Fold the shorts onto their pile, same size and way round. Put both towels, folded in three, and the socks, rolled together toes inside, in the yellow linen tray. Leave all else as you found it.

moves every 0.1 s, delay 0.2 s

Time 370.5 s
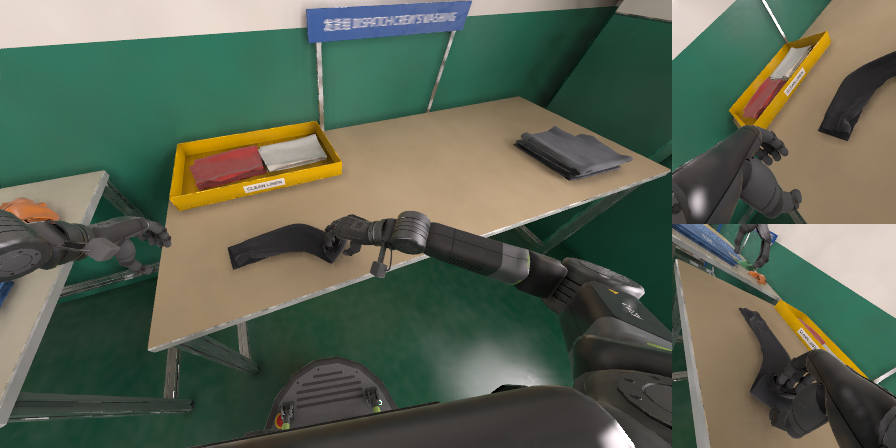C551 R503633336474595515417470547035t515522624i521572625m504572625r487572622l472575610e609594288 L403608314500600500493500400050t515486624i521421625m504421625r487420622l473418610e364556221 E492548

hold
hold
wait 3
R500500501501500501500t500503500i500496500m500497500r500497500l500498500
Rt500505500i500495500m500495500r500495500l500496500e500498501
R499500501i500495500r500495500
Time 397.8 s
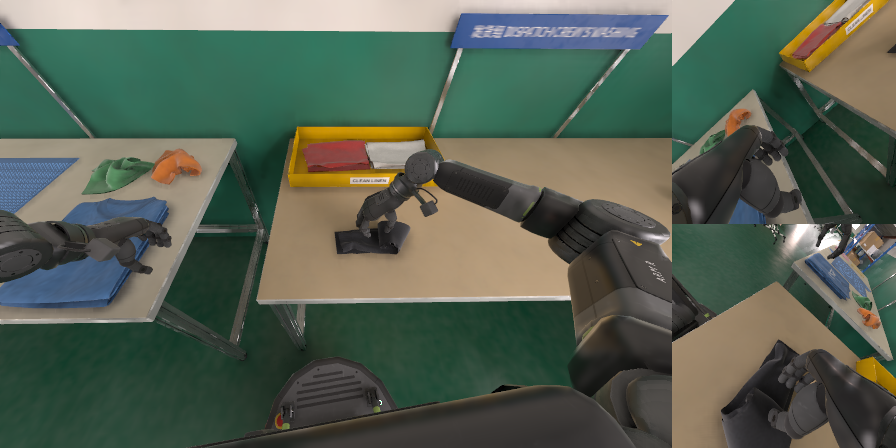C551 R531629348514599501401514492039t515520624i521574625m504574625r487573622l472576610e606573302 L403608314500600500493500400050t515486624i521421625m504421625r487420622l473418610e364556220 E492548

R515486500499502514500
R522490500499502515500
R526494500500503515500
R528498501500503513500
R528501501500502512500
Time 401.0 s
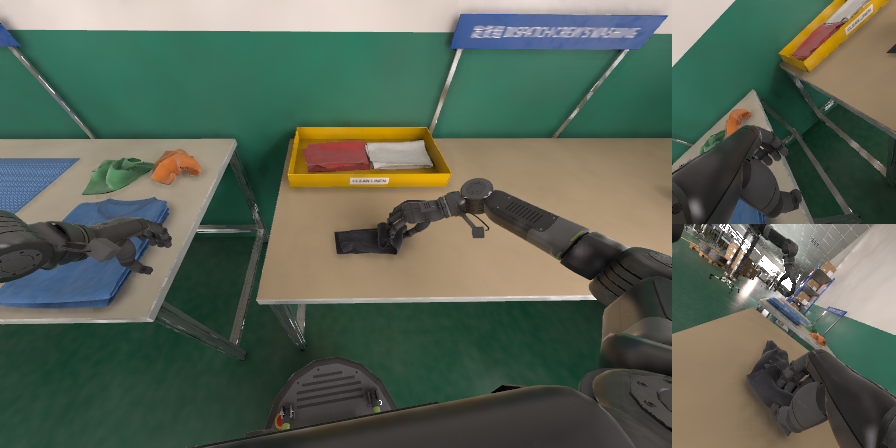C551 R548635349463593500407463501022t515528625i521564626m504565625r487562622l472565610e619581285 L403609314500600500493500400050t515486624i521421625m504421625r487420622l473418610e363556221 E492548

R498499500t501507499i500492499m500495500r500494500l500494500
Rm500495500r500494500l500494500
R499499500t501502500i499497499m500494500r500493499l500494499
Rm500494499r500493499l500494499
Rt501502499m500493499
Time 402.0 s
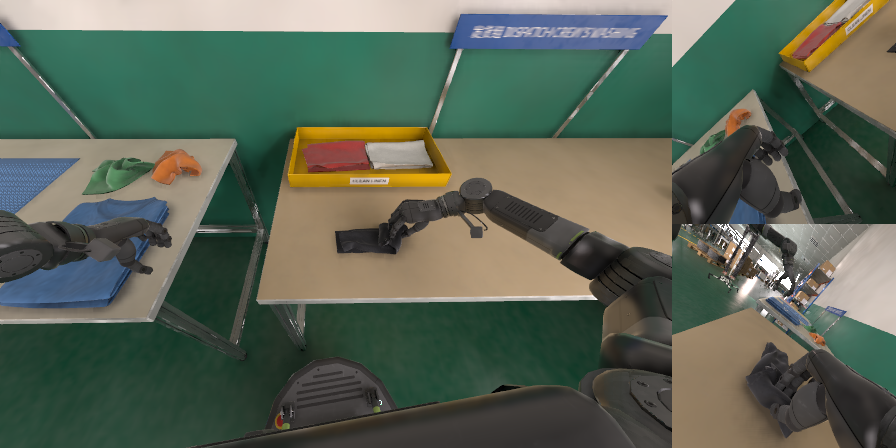C551 R546634349463593500407463502013t515528625i521558626m504554627r487549622l472549609e619581285 L403609314500600500493500400050t515486624i521421625m504421625r487420622l473418610e363556221 E492548

Rt504536486i499483493m501490494
Rt504536484i499482492m501488494
Ri499482492l500499500
Rt505535485i499481492
Rm502487494r501497499
hold
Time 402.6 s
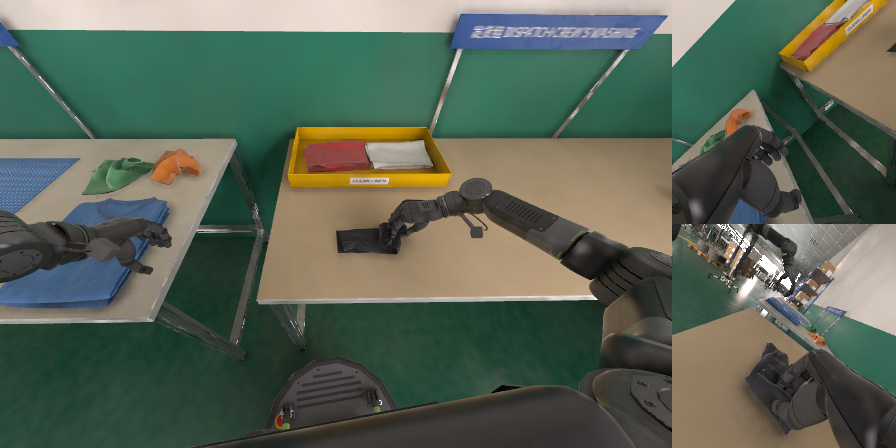C551 R546634349463593500407463502007t514533624i521556626m503554627r487550622l472550609e619581285 L403609314500600500493500400050t515486624i521421625m504421625r487420622l473418610e363556221 E492548

Rt503536484i492484493m501486494
hold
Ri493483493m501486493
Rt505536484i498480491
Ri499479491
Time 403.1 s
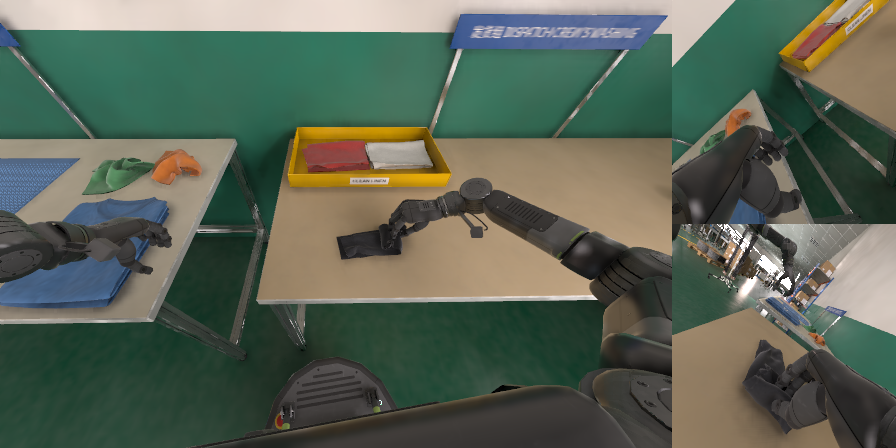C551 R546634349463593500407463502007t514533625i521556626m501553627r487549622l472549609e619581285 L403609314500600500493500400050t515486624i521421625m504421625r487420622l473418610e363556221 E492548

Ri495481492m501485493
hold
Ri500479491
Rt506537484
hold
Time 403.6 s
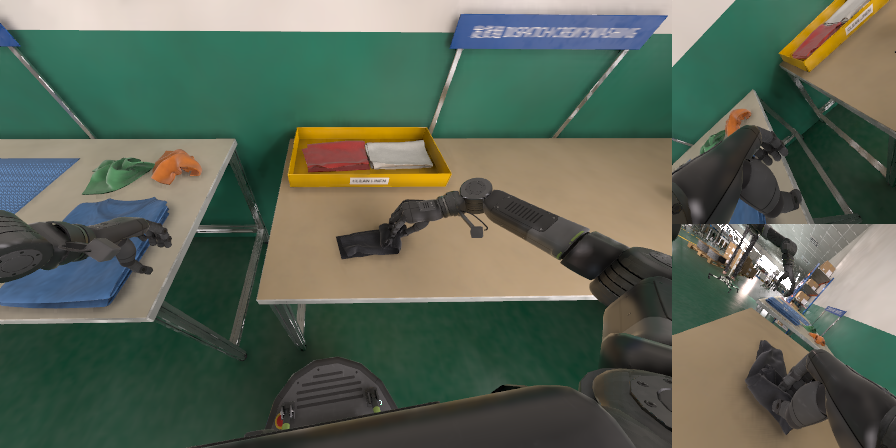C551 R546634349463593500407463502006t513533625i516555626m501552627r487549622l472549609e619581285 L403609314500600500493500400050t515486624i521421625m504421625r487420622l473418610e363556221 E492548

Rt504538483i497479491m504486493
hold
hold
Rt504538483i498478490
hold
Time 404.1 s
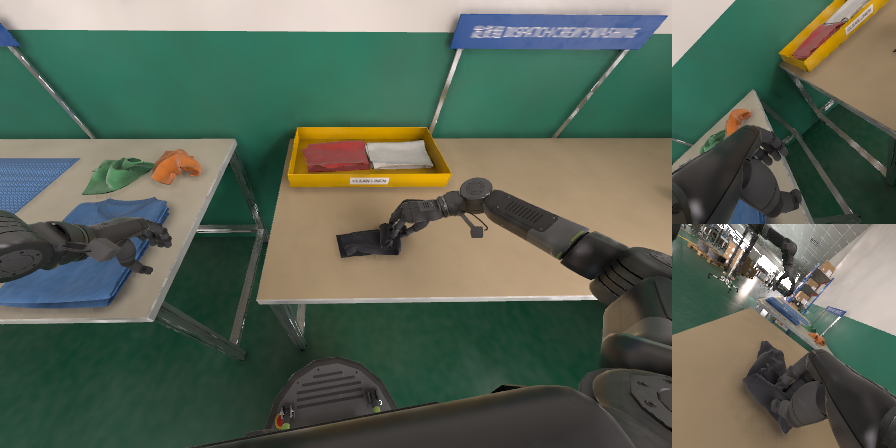C551 R546634349463593501407463502006t516533625i521555627m501552627r487548622l472549609e619581285 L403609314500600500493500400050t515486624i521421625m504421625r487420622l473418610e363556221 E492548

R499500500500500499500
R499498500500499496500
R498494500500499491500
R496491499500499487500
R495490499500498485500
R494490499500498485500m504486493
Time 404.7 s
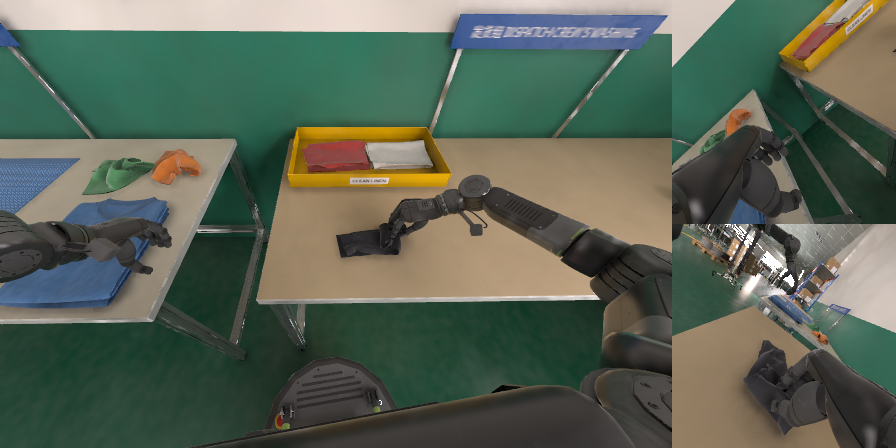C551 R546633349468595500405468501006t515533625i521555627m501552627r487548622l472549609e619579286 L403609314500600500493500400050t515486624i521421625m504421625r487420622l473418610e363556221 E492548

R493490499500498485500
R493491498501498484500
R492492498501498484500
R491493498501499484500e489489517
R489493498501499484500e487489518
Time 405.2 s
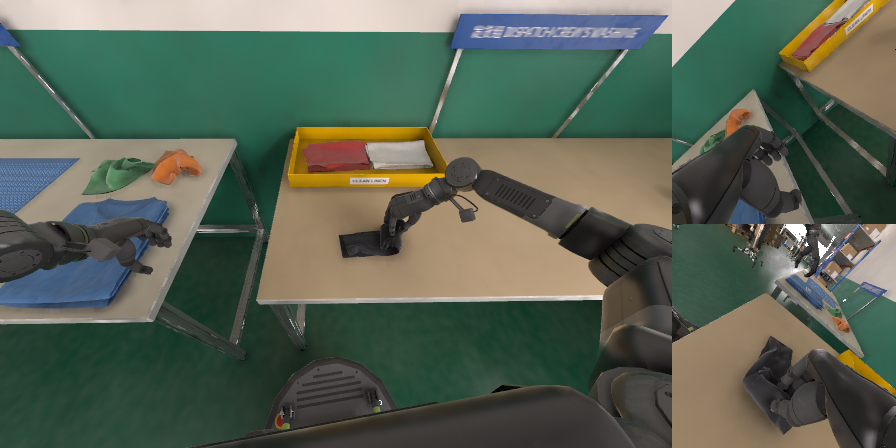C551 R544629348494600500400494497005t516533625i521555626m502551627r487548622l472549609e617574291 L403609314500600500493500400050t515486624i521421625m504421625r487420622l473418610e363556221 E492548

R488493497501498484500e485490519
R487494497500498485500e483491519
R486495496500498485500
R486496497501498484500
R486498497501498484500
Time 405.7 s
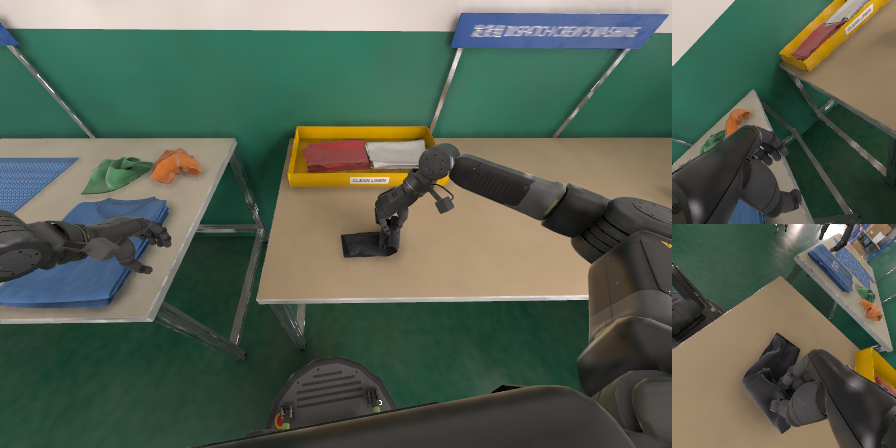C551 R540626347519598502402520495005t516533626i521555626m502551627r487548622l472549609e610568300 L403608314500600500493500400050t515486624i521421625m504421625r487420622l473418610e363556220 E492548

R486499497501499484500
R487500497502499484500
R487501497502498484500
R487503496502498484500
R487504496502498485500
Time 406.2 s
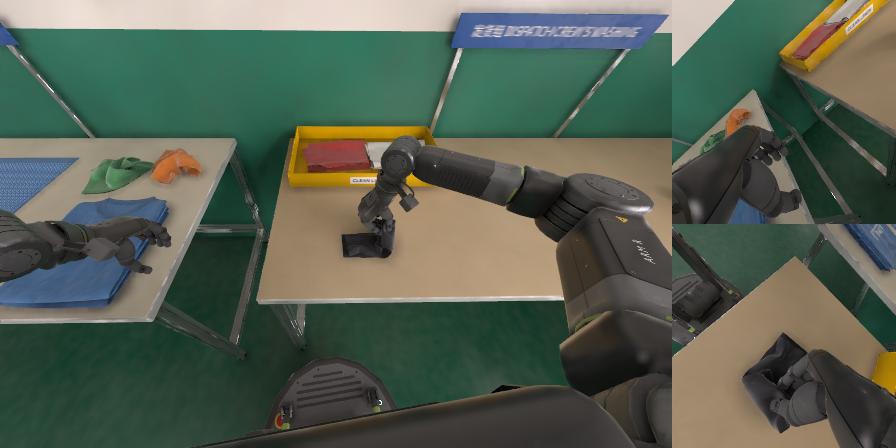C551 R534625346548588504413548493005t517533626i521555626m502551627r487547622l472549609e598566310 L403608314500600500493500400050t515486624i521421625m504421625r487420622l473418610e364556220 E492548

R487505496502498485500
R488506496501499485500
R489506497501499486500
R491506498501499489500
R493504498501499492500
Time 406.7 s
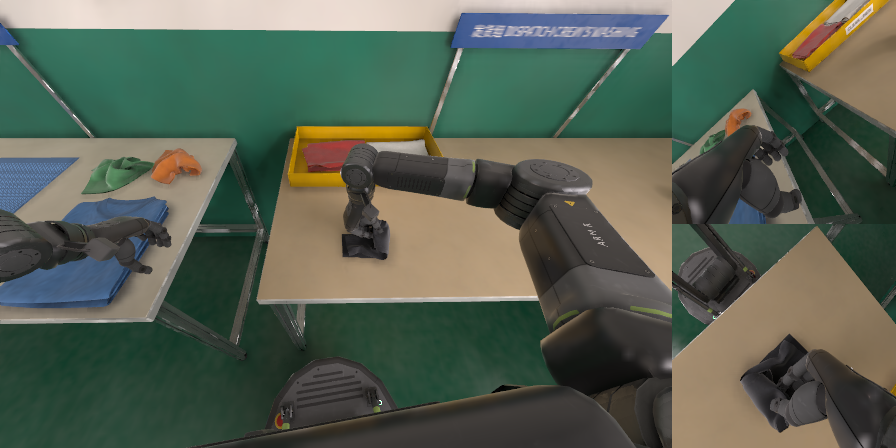C551 R528627344570571508429570492004t517533625i521555626m502551627r488547622l472549609e582565318 L403608314500600500493500400050t515486624i521421625m504421625r487420622l473418610e364556220 E492548

R496502498501499495500
hold
R501500499
hold
hold
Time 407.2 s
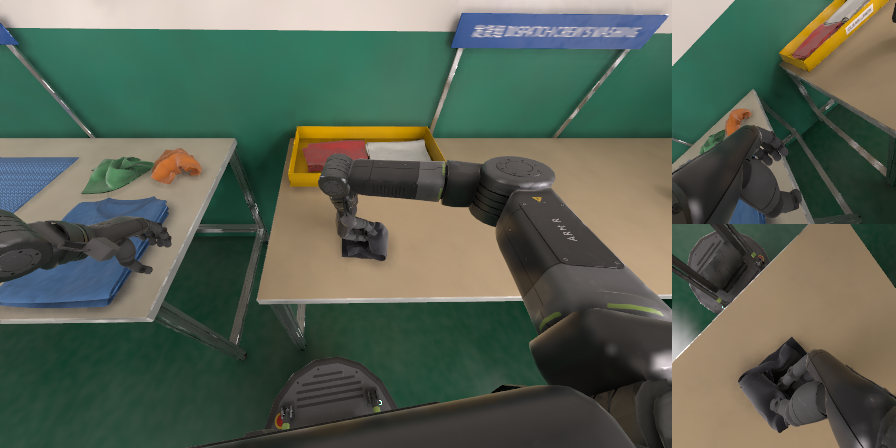C551 R525628344578562510439579492004t517533625i521555626m502551627r488547622l472549609e573566320 L403608314500600500493500400050t515486624i521421625m504421625r487420622l473418610e364556220 E492548

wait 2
R499500499500501499500
R498502499500501498500
R497503499501501497500
R498502499501502497500
R499501499
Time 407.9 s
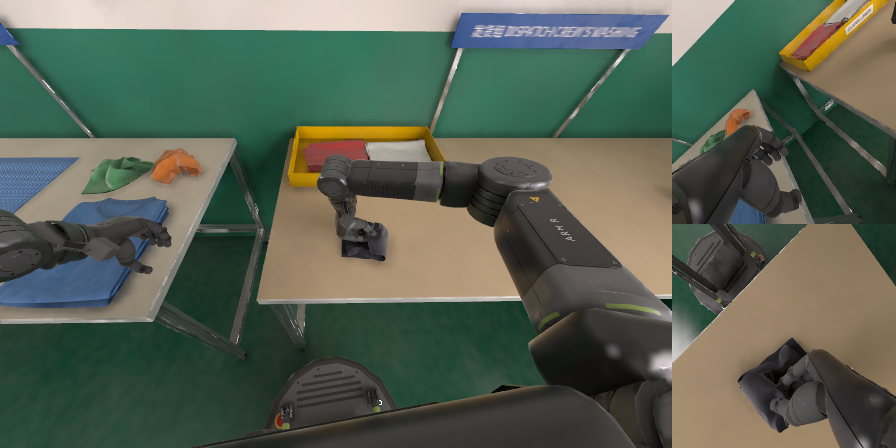C551 R524629344579561510440579492004t517533625i521555626m502550627r488547622l472549609e572566320 L403608314500600500493500400050t515486624i521421625m504421625r487420622l473418610e364556220 E492548

hold
hold
hold
hold
R501497499499500505500t502537483i499479491m503488493r500501500l500501501
R501495498499499510500t500525490i499488495m502496496r499506501l499506501
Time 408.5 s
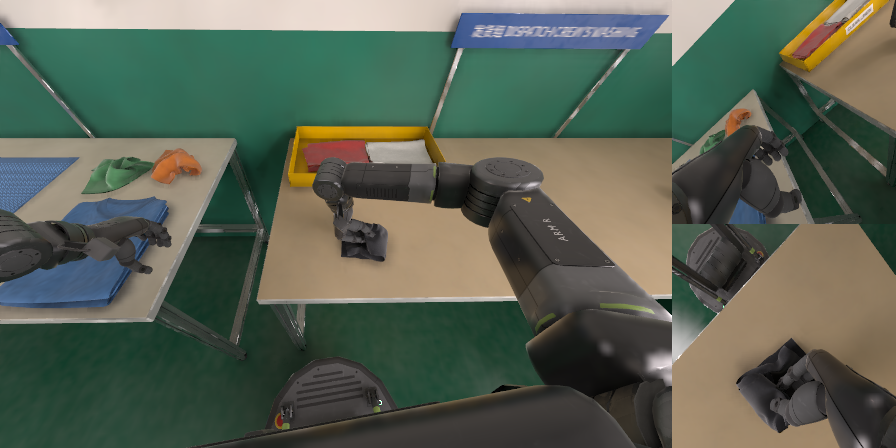C551 R523630344581559509442581494004t517533625i521555626m502550627r488547622l472549609e570566320 L403608314500600500493500400050t515486624i521421625m504421625r487420622l473418610e364556220 E492548

R500496498499499514500t499507497i501502498m500507498r500510500l499512501e520498496
R498498499499500516500t497497499i501509500m499514501r500513500l500516500
R496500500498501518500t497495499i501511500m499512499r501509499l501512500
R496501499497500520500t498494499i501507499m500508498r500508500l501506499
R496502499497500520500m500502498r500505500l501502499
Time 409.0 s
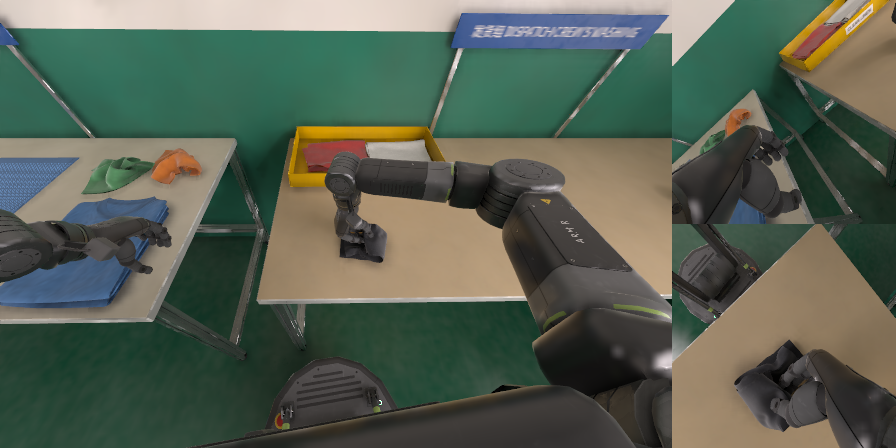C551 R522629343569572508429570492011t517533625i521559626m504559626r487556622l471560610e578566319 L403608314500600500493500400050t515486624i521421625m504421625r487420622l473418610e364556221 E492548

R497502500498500520500t500499500i500499499m500499499
R498502500498500520500t500502500i499500500m500501500r500499500l500499500
R500501500498500519500t501509499i499496500m500499500r500496500l500497500
R501501500498500518500t502517496i500493498m500497499
R501501500499500515500t502521493i500490497m500495498r500498500
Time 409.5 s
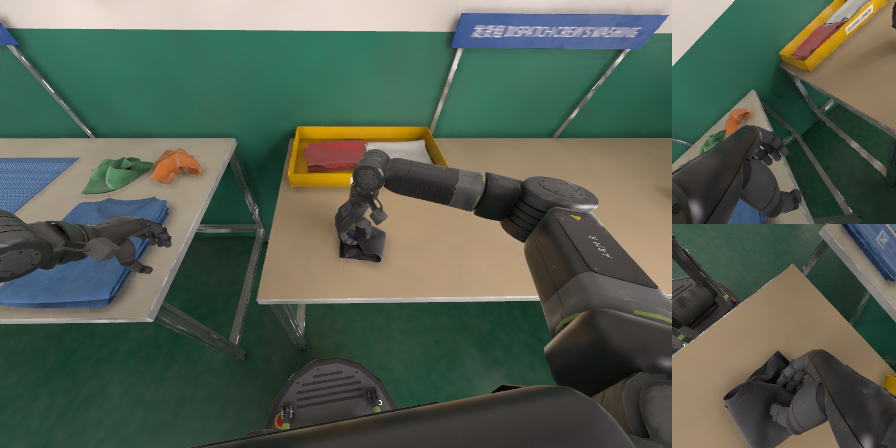C551 R519631343544590505411544490023t515528624i521566625m504565625r487565622l472566609e590571313 L403608314500600500493500400050t515486624i521421625m504421625r487420622l473418610e364556220 E492548

R501500500499500509500t501513496i500493498m500496499r500499500l500498500
Rt500503499i500497500m500499500r500499500
Rt500499501i500499500m500500501
Rt500498501r500498500l500499500
Rt500497501i499500500r500498500l500498500
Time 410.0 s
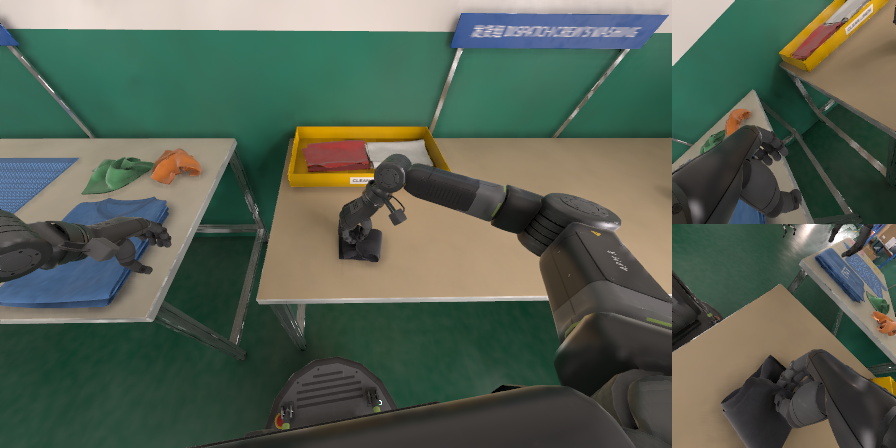C551 R518632343521598503403521489005t516541621i521561624m504563624r487561622l472562609e597575308 L403608314500600500493500400050t515486624i521421625m504421625r487420622l473418610e364556220 E492548

Rt500497501
Rt500497501i500501500
Rt500497501i501501500
hold
Rt500498501m500501501
Rt500498501
hold
Ri500500501r500499500
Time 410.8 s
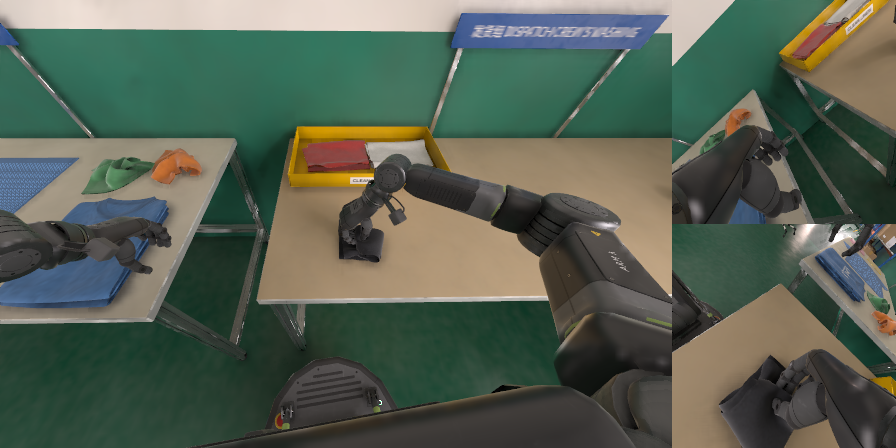C551 R518632343521598503403521489013t515535624i521562625m504563625r487559622l472560609e597575308 L403608314500600500493500400050t515486624i521421625m504421625r487420622l473418610e364556220 E492548

Rm500499500
hold
Ri500499500r500499500l500499500
R501498499500501501500
R501493499500501503500t500495500i500504500m500503500r500505500l500505501
R501487499499502506500t500489500i500509500m500508500r500512500l499512501
R501482500499502509500t500487500i500511500m500510500r500510500l500514500
R503481500499503511500r500509500l500511500e515496491
R506482500499504512500r500507500l501506499
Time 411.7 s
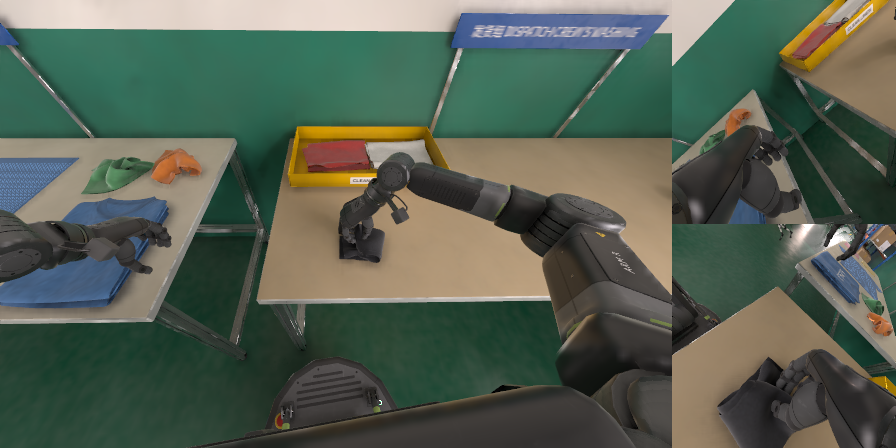C551 R518629343517599502402517490021t515530624i521566626m504566626r487562622l472564610e598575307 L403608314500600500493500400050t515486624i521421625m504421625r487420622l473418610e364556220 E492548

R511485500499505514500
R518488500499506515500
R524492500500506515500
R527496499500505514500
R526501499500504514500
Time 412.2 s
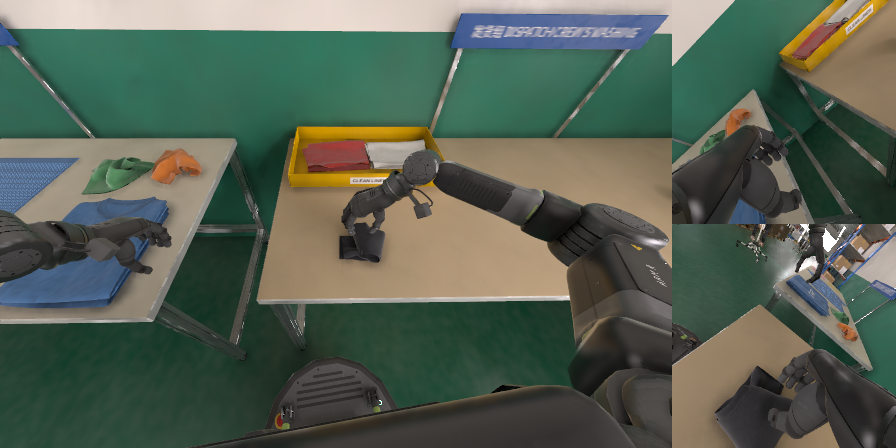C551 R521621343495600500400495498038t515520624i521573626m504573626r487574622l472576609e608575300 L403608314500600500493500400050t515486624i521421625m504421625r487420622l473418610e364556220 E492548

R526504499500504514500
R523508499500503513500
R517511500500503511500
R510515500500503510500
R505519500500502508500
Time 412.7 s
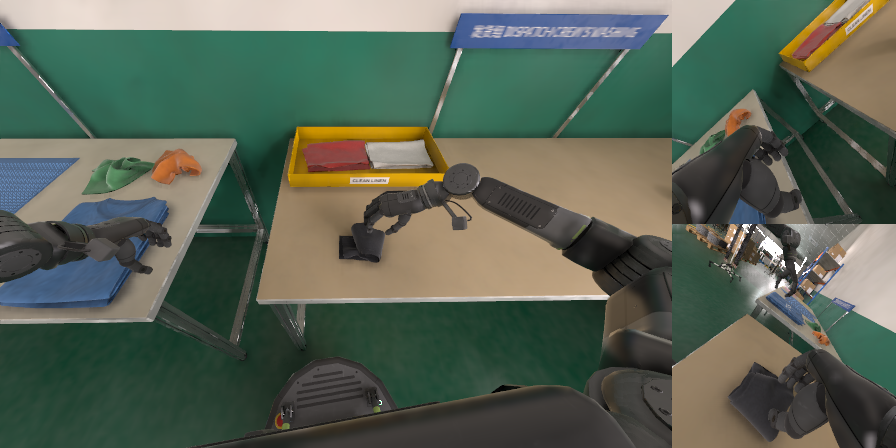C551 R532622343471596502404471505038t515520624i521573626m504573626r487574622l472576609e620577286 L403608314500600500493500400050t515486624i521421625m504421625r487420622l473418610e363556221 E492548

R503521500501501506500
R500519499e498508498
R498516500e497505501
R497511500
R498507500
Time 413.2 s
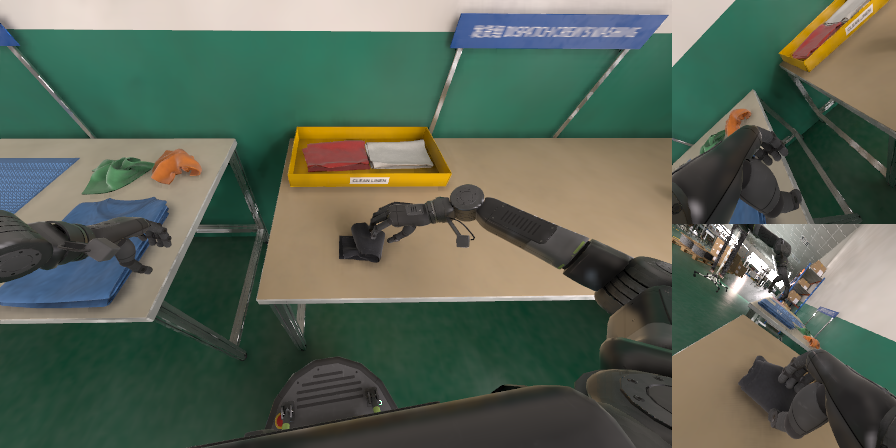C551 R535631343459591503409459507038t515520624i521573626m504573626r487574622l472576609e620583282 L403608314500600500493500400050t515486624i521421625m504421625r487420622l473418610e363556221 E492548

R499503500
hold
hold
hold
Ri499500500
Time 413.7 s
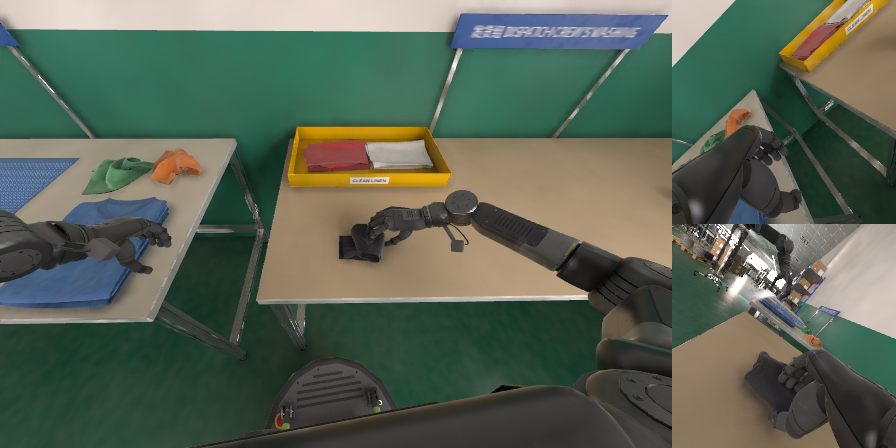C551 R534635343459591503409459507038t515520624i521573626m504573626r487574622l472576609e619584282 L403608314500600500493500400050t515486624i521421625m504421625r487420622l473418610e363556221 E492548

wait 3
R499499501t500505500i500495500m500495500r500495500l500495500
Rm500494500l500494500
R498499501t500505500i501494500m500494500r500494500l500494500
Rt500504500i501494500m500494500r500494500l500495500
R498499500t500504500i500494500m500494500r500494500l500495500
R498499500t500504500i500494500m500494500r500494500l500495500
R498498500t500504500i500494500m500494500r500494500l500495500
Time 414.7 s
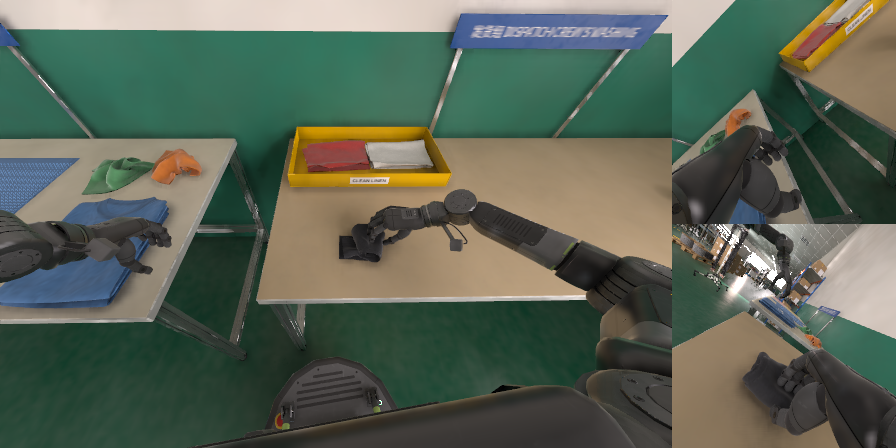C551 R533634344459591503409459507026t515526624i521567626m504567626r487567622l472569609e619584283 L403608314500600500493500400050t515486624i521421625m504421625r487420622l473418610e363556221 E492548

Rt500505500i500494500m500494500r500494500l500495500
R499499500t500505500i500493499m500493499r500494500l500496500
R499499500t500505500i500493499m500493499r500494500l500495500
R498498500t500506499i500493499m500493499r500494500l500495500
Rt500506500m500494500r500494500l501495500
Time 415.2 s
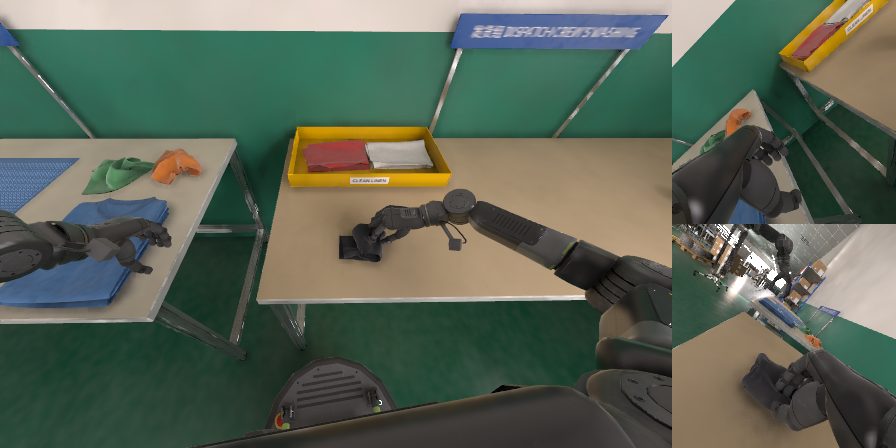C551 R532634344459591503409459507012t515531625i521559626m504558626r487558622l472561609e619584283 L403608314500600500493500400050t515486624i521421625m504421625r487420622l473418610e363556221 E492548

R499498500t500507500i500494500m500494500r500494500l501495500
Rt500502499i500494499m500493499r500495499l500495500
Ri500493499l500496500
Rt500514497i499494498l500495500
Rt502528491i498489495m501494496
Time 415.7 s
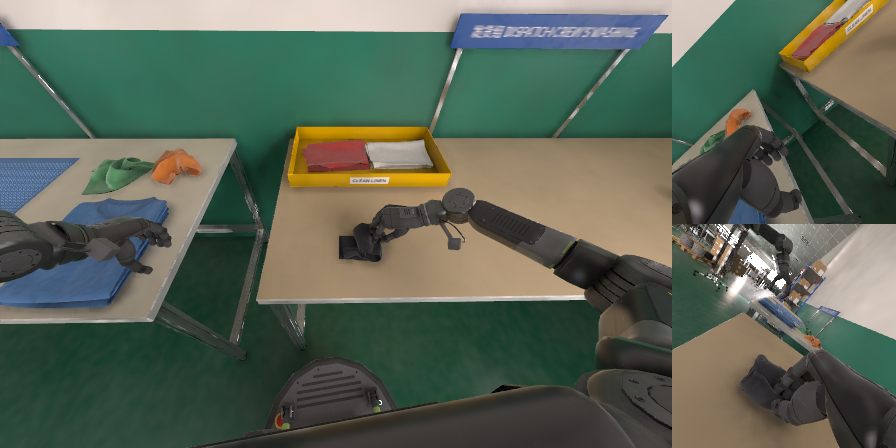C551 R532633344459591503409459507005t515532626i522553626m503551627r487549622l472553609e619584283 L403608314500600500493500400050t515486624i521421625m504421625r487420622l473418610e363556221 E492548

Rt504538484i498484492m501491494
Rt504540482i498481491m502489493
Rt505538482
hold
hold
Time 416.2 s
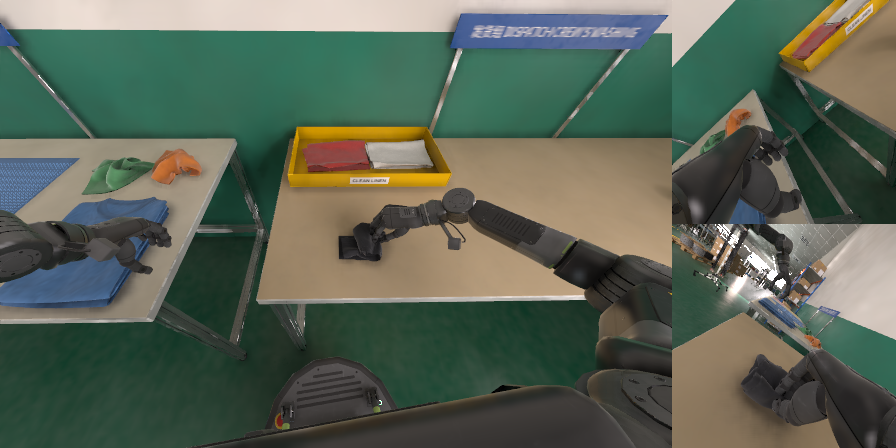C551 R532633344459591503409459507003t514534625i518552626m502551626r487547621l472549609e619584283 L403608314500600500493500400050t515486624i521421625m504421625r487420622l473418610e363556221 E492548

hold
R499497500499500496500
R498495500499500493500
R497491500499499489500
R496490499499498486500
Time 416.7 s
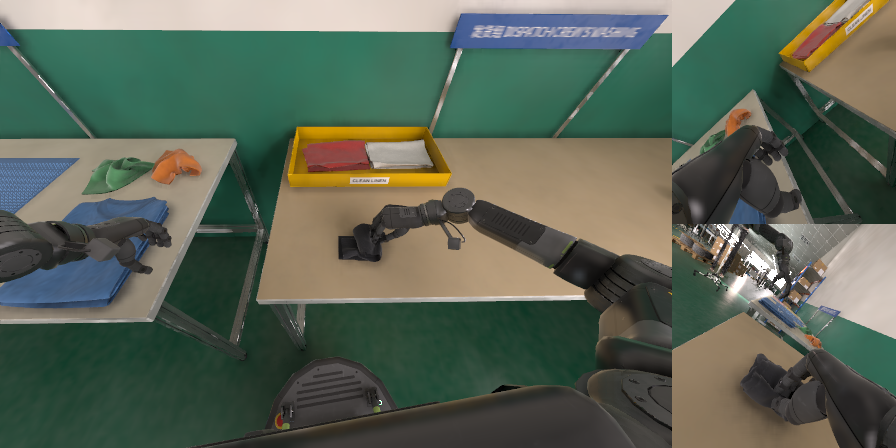C551 R531633344461592503408461508003t516535625i521553626m507552627r487547621l472548609e618584284 L403608314500600500493500400050t515486624i521421625m504421625r487420622l473418610e363556221 E492548

R494489500499498484500
R494491500499499484500
R493491500499499483500
R492492499499498484500
R491492499499498484500
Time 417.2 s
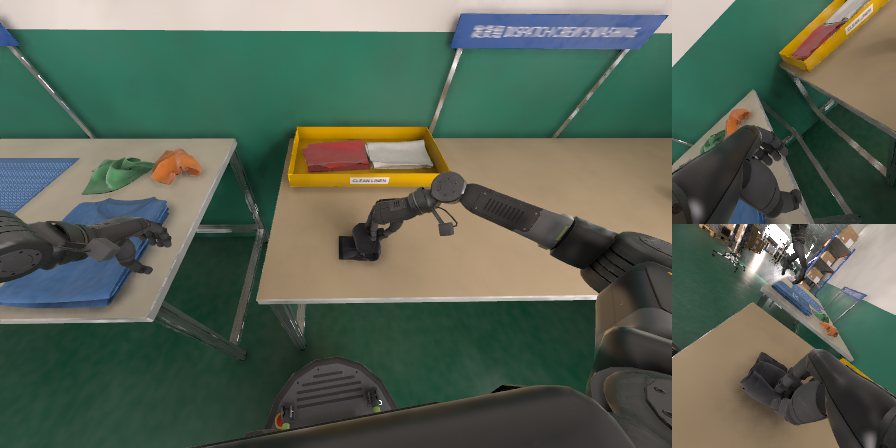C551 R530629344484599501402484506002t516535625i521552626m507552627r487547621l472548609e616577291 L403608314500600500493500400050t515486624i521421625m504421625r487420622l473418610e363556221 E492548

R490493499500498484500e481487523
R487493499500498484500
R485493499500498483500
R484494499500499484500
R484495499500499484500
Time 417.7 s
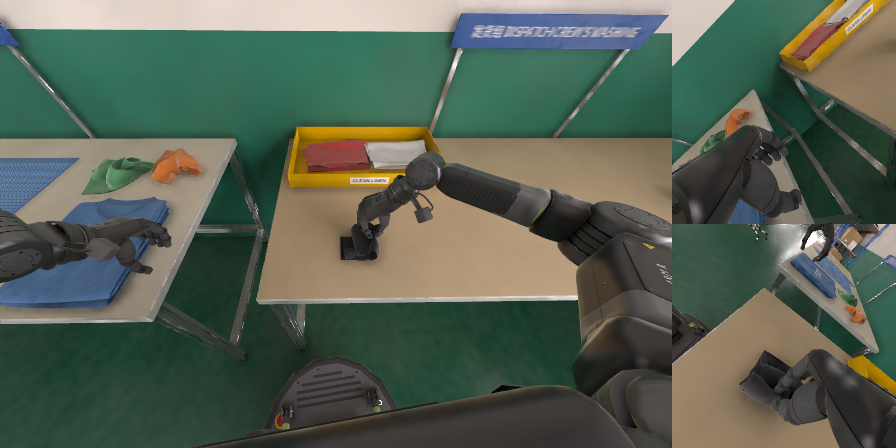C551 R526626343512599500401512503002t516534626i521552626m507552626r487547621l472548609e607572302 L403608314500600500493500400050t515486624i521421625m504421625r487420622l473418610e363556221 E492548

R485497498500498484500
R485498498500498484500
R485499499500498484500
R485501499500498484500
R485502498501498484500
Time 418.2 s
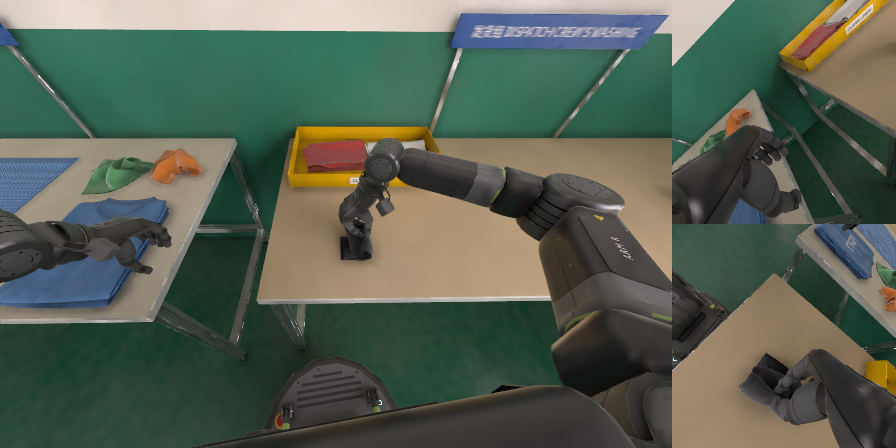C551 R519624343540592500408540500002t516534626i521552626m507551626r487547621l472548609e592568313 L403608314500600500493500400050t515486624i521421625m504421625r487420622l473418610e364556220 E492548

R485504498501498484500
R485505498501498484500
R486506498501498484500
R487506498501499485500
R489506499501499487500
